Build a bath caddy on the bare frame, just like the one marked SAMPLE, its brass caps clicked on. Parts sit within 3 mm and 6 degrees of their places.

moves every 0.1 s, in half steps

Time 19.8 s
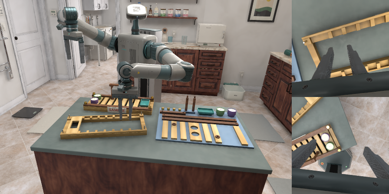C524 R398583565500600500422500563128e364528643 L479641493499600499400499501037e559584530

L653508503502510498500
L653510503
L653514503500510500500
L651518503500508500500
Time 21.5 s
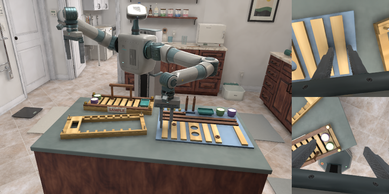C524 R397583565500600500422500563128e364528643 L533654493500600500401500511037e597582550

L500518502
L500510502
L500504502
hold
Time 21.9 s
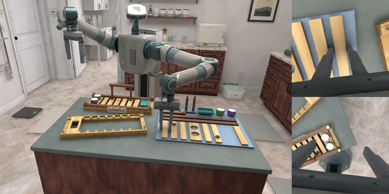C524 R397583565500600500422500563128e364528643 L533656493500600500401500511037e596583550

hold
L500498502500500500481
hold
hold
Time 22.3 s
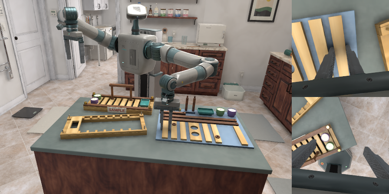C524 R397583565500600500422500563128e364528643 L533656493500600500401500511029e596583550

hold
L499494504
L497478504
L491458504
L467436503500498500500
L438426503500496500500
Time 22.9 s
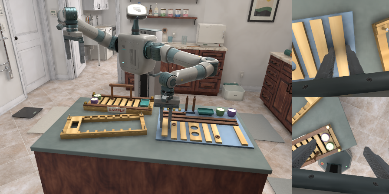C524 R398583565500600500422500563128e364528643 L531652493500600500401500511029e596582549

L407428505500494500500e438494452
L385438505500492500500
L372452506500490500500
L364462506500490500500
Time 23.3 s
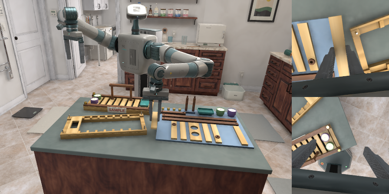C524 R397583565500600500422500563128e364528643 L515642493500600500400500507029e585582541

L360472506500490500500
L358478505500492500500
L358486505498492502500
L358492507496492501500e379500454
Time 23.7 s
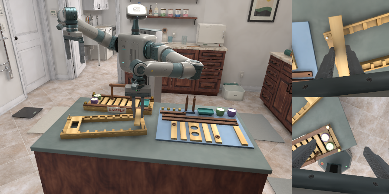C524 R397583565500600500422500563128e364528643 L493638494500600501400500502029e567582532

L358496507496492501500
L358498505496492501500
L358500505496492501500
L358504505496492501500
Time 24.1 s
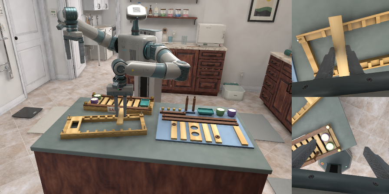C524 R397583565500600500422500563128e365528643 L470638494500600499400500497029e548582527

L358508507496492501500
L358512507496490501500
L360518508496490501500
L362522506496492501500e362504506
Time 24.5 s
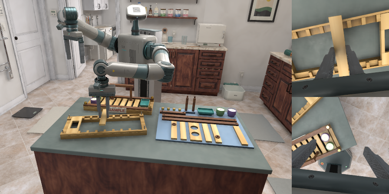C524 R397583565500600500422500563128e365528643 L447640495500600498400500492029e527584525

L372528506496492501500
L385532505496494501500
L413536504
L442534504498496500500
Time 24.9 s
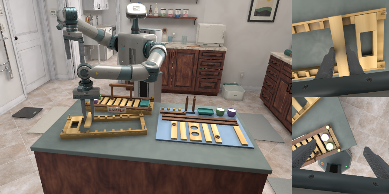C524 R397583566500600500422500563128e364527643 L428646495501600496401500488029e508585527

L469522502
hold
L495502503
hold
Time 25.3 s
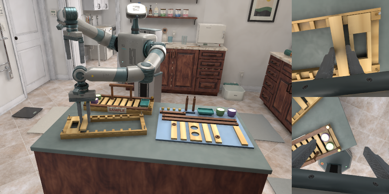C524 R397583565500600500422500563128e364527643 L424649495501600496401500487029e504586528

hold
hold
L501500504
L499502504
L499504504
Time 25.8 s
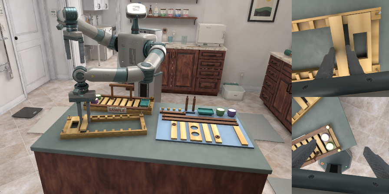C524 R397583565500600500422500563128e364527643 L424649495501600496401500487029e504587528

L499506504
L499508504
L501510506
L500510508502500500500
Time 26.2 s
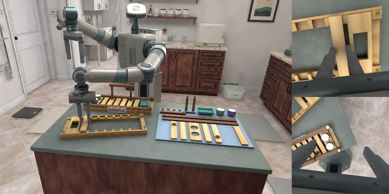C524 R397583565500600500422500563128e364527643 L424651496501600496401500487029e504587528

L501510506504500501500
L499510504506500501500
L499512504506500501500
L500510502506500501500
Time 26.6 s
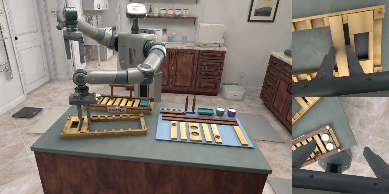C524 R397583565500600500422500563128e364527643 L424653496500600499401500487029e504589528

hold
hold
hold
hold
L500500502500500500510
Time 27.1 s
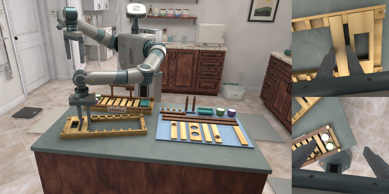C524 R397583566500600500422500563128e364527643 L424653496500600500401500487029e503589528

L500500502500500500505
L499498504
L499490504
L501480504
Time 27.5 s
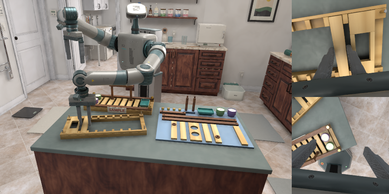C524 R397583565500600500422500563128e364527643 L424654496500600500401500487034e503589528

L505462503
L516450501
L549446500500502500500
L588450500500504500503
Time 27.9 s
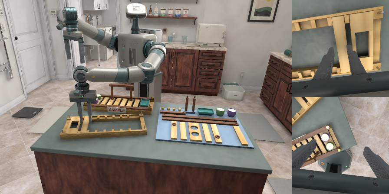C524 R397583566500600500422500563128e364527643 L426647495500600500401500488034e506586527

L620460501500508500500e614486483
L641470499500508500500e632486487
L647478498500508500500
L651484499500508498500
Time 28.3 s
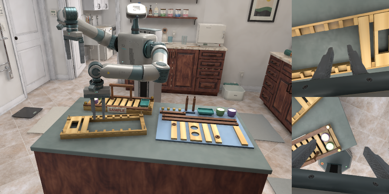C524 R398583565500600500422500563128e364527643 L447642495500600499400499492037e526584525

L651488499500508498500
L651490499502510498500
L651492499502510498500
L651494499502510498500
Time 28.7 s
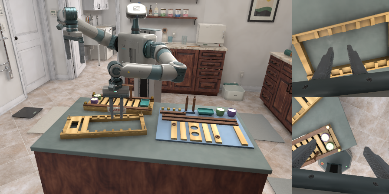C524 R397583565500600500422500563128e364527643 L471641494500600500400500497037e549584527

L651498499500508500500
L651498499500508500500
L651500499500508500500
L651502499500508498500
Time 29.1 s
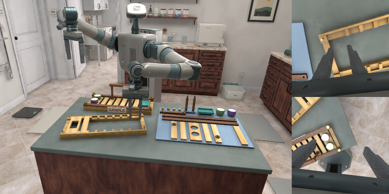C524 R398583565500600500422500563128e364527643 L492641493499600499400499501037e570583533

L651506501500508498500
L649508498500508498500
L649512498500510498500
L647514498500510500500
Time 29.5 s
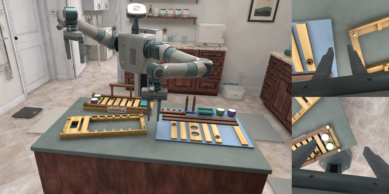C524 R397583565500600500422500563128e364527643 L519642493500600500400500506037e588582543

L641520499500508500500
L629524500500506500500
L600530500
L569530500500504498500
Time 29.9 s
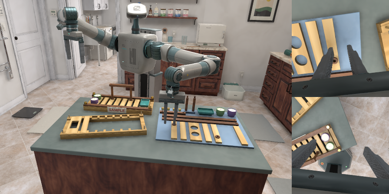C524 R398583565500600500422500563128e364527643 L538646492499600500401499510037e600580553

L538522502
L518512502
hold
hold
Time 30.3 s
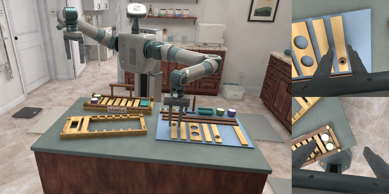C524 R397583565500600500422500563128e364527643 L544650492500600500401500511037e602579555

hold
hold
L499510504
L497522504
L497530504
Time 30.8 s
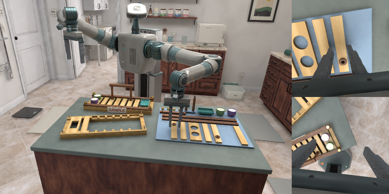C524 R397583565500600500422500563128e364527643 L545651492500600500401500511037e602579555

L500530502
L500522502
L500514502500500502481
hold
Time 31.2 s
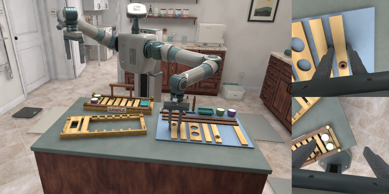C524 R397583565500600500422500563128e364527643 L544656492500600500401500511031e602580555

hold
hold
L499496504
L495480503498504500500
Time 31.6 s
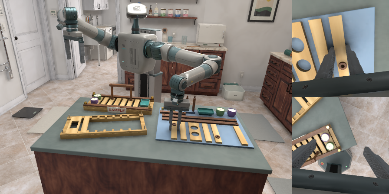C524 R397583565500600500422500563128e364527643 L544656492500600500401500511029e602580555

L487462503498510500500
L465444503500530500500
L440438506500550498500
L419442508500566498500e454504458
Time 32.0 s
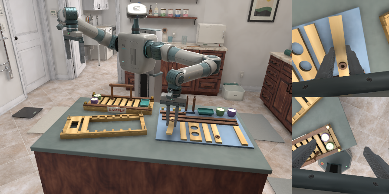C524 R398583566500600500422500563128e364527643 L539648492500600500404500529029e600580553

L407450507500574498500e445502452
L400460508500578500500
L398466507500578500500
L396472507500578500500
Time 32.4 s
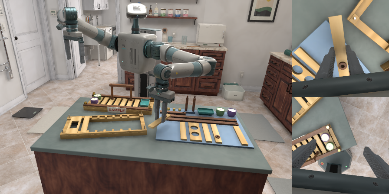C524 R397583565500600500422500563128e364527643 L523642493500600500424500566029e592580546

L396476507500578500500
L394480507500580500500
L394482507500580500500
L394484509500578502500
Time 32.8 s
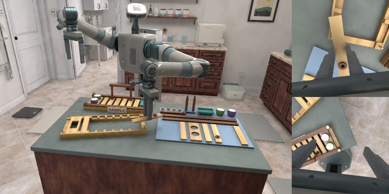C524 R397583565500600500422500563128e364527643 L506639493500600500460500592029e580582538

L394486509500578502500e415498458
L394488509498578502500e416500462
L394490507498578500500e410500463
L392492506498578502500e409506467
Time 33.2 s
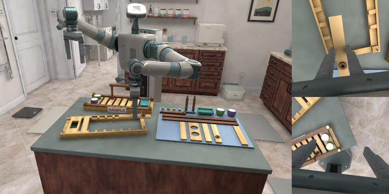C524 R397583565500600500422500563128e364527643 L489638494500600500502500600029e567582532

L392494508500580502500e405502468
L392496508499580504500
L394498509501580504500
L394500507501578504500
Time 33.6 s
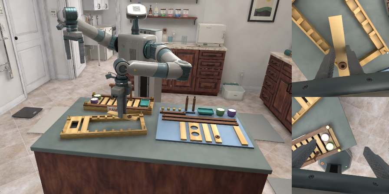C524 R397583565500600500422500563128e364528643 L472638495499600501545500590029e553582528

L394502509502578502500
L394506509500578502500
L394508509500580502500
L394514507501580504500
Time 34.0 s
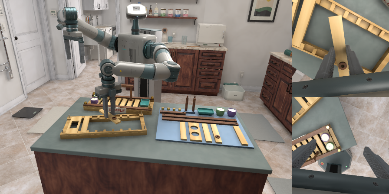C524 R397583565500600500422500563128e364527643 L458639496499600502575499567029e537583525

L396518507502580502500
L398528507502578502500e393508502
L406534509500572502500e399510505
L427540507498556502500e419510506
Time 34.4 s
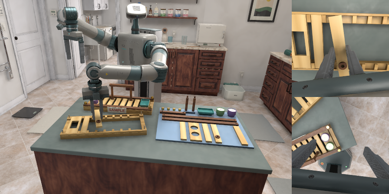C524 R397583565500600500422500563128e364527643 L440644496499600505597499525029e521584525

L450540506498538502500e443518507
L473528503
L489514502
hold
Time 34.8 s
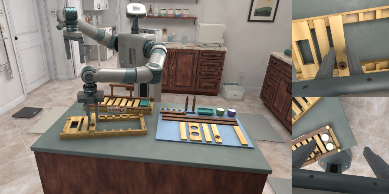C524 R397583565500600500422500563128e364527643 L435648496499600504599500513029e515586526

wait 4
L499498504
hold
L497496504
hold
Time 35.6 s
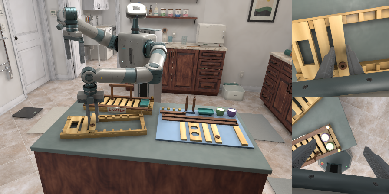C524 R397583565500600500422500563128e364527643 L435649497499600504599500513029e515587526

hold
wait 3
L500498502
L500502502
L499506504
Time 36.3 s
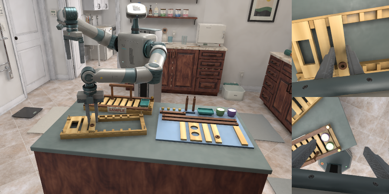C524 R397583565500600500422500563128e364527643 L435649497499600504599500513029e514587526

L500508502
L502508500
L502508498496500499500
L502508500494500499500
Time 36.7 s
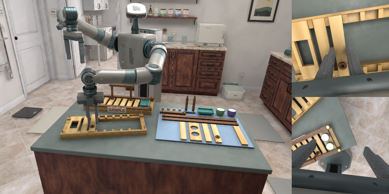C524 R397583565500600500422500563128e364527643 L435651496499600504599500513029e514588526

L500510502494500499500
L499512504494500499500
L499510504
hold
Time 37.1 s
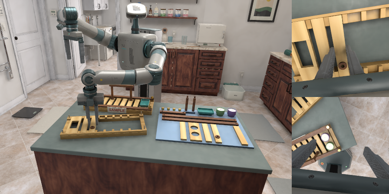C524 R397583565500600500422500563128e364527643 L435653496500600501599500513029e515588526

hold
hold
L500500502500500500510
L500500502500500500505
hold
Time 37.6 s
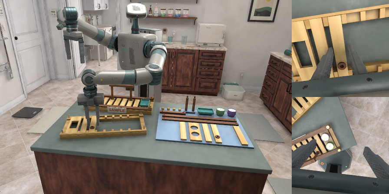C524 R398583565500600500422500563128e364527643 L435653496500600500599500513034e515589526

hold
L499492504
L501484504
L501472504
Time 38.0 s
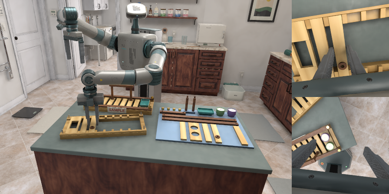C524 R397583565500600500422500563128e364527643 L435653496500600500599500513034e515588526

L502458502
L518448502
L553442501500502500500
L590448498500504500503
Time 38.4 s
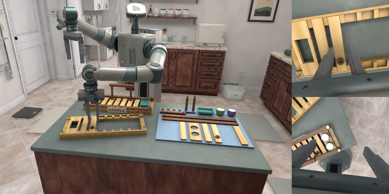C524 R397583565500600500422500563128e364527643 L437646496500600500599500513034e517585525

L619458496500506500500e609484496
L634470495500508500500e618488500
L640480496500508500500e622490505
L642488497502508498500e624496514
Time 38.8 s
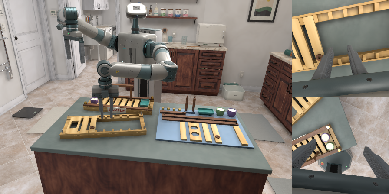C524 R398583565500600500422500563128e364527643 L454641495500600499600501509037e537583525

L642492497502508498500e621498519
L642492497502508498500e617496524
L642496497500508498500e618496531
L642498497500508500500e617496537
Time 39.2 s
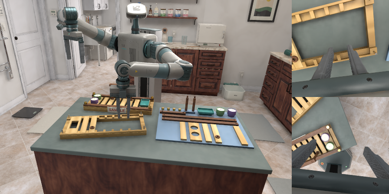C524 R397583565500600500422500563128e364527643 L479640494500600500600500504037e557582529

L642500497500508500500
L644502497500508498500
L644502495500508498500
L642504495500508498500
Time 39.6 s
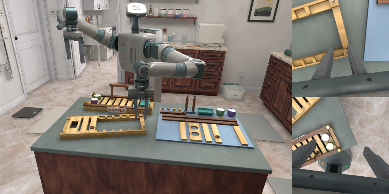C524 R398583565500600500422500563128e364527643 L499640493500600500600500500037e575581536

L642506495500508500500
L642508497500510500500
L642510497500510500500
L642514497500508498500
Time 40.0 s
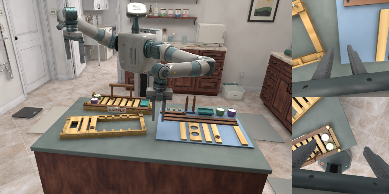C524 R398583565500600500422500563128e364527643 L525642492500600500600500495037e591580546

L640518496500508498500
L634524495500508500500
L626528496500508500500
L605532497
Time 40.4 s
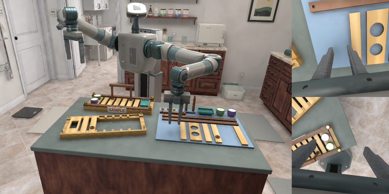C524 R397583565500600500422500563128e364527643 L546646491500600500600500490037e602578555

L574534499
L545528501
L522518503
hold
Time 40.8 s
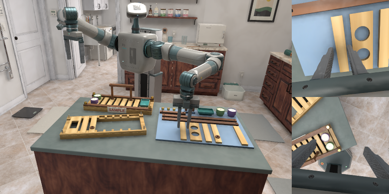C524 R397583565500600500422500563128e363527643 L556651490500600500599500489037e606577559

hold
hold
hold
Re507512495 L500506502e497518495
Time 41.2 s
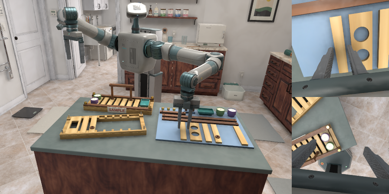C524 R397583565500600500422500563128e364527643 L556651490500600500599500489037e606577559

L500516502
L500522502
L500522502
L499518504
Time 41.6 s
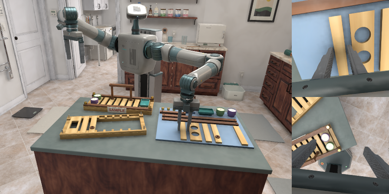C524 R397583565500600500422500563128e364528643 L556655490500600500599500489037e606579559

hold
L498504502
hold
hold
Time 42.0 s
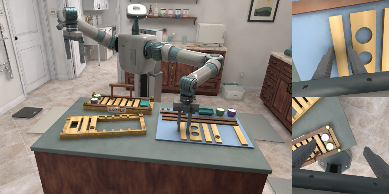C524 R397583565500600500422500563128e364528643 L556656490500600500599500489037e606579559

L499498504500502500481
hold
hold
hold
L500494502
